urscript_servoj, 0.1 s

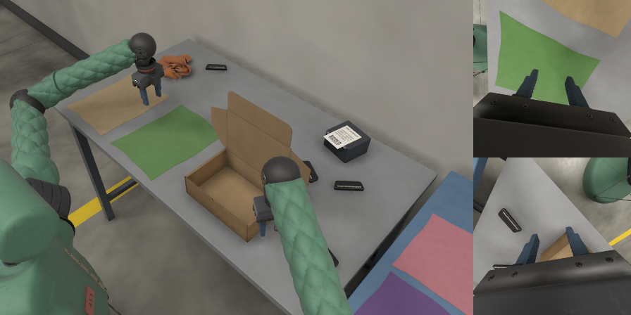R joints 101 36 -79 115 105 -101 2, 636 -48 176, 1 0 -100, -98 18 -1, 54. L joints 136 99 -109 119 97 -116 -35, 475 646 155, 0 0 -100, 85 53 0, 54. Torso joints 458. Base. Camera 320 -561 1052, 26 65 -72, 93 -37 1
servoj([1.7547, 0.6218, -1.3801, 2.0072, 1.8251, -1.7704, 0.0310]) # right
rq_move(130) # right
servoj([2.3701, 1.7309, -1.8992, 2.0810, 1.6948, -2.0238, -0.6093]) # left
rq_move(130) # left
set_torso([0.458])
set_base([0.000, 0.000, 0.0000])

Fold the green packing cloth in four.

servoj([1.7580, 0.6147, -1.3769, 2.0294, 1.8437, -1.7652, -0.0590]) # right
servoj([2.2485, 1.7560, -1.7796, 2.0808, 1.6931, -2.0212, -0.7385]) # left
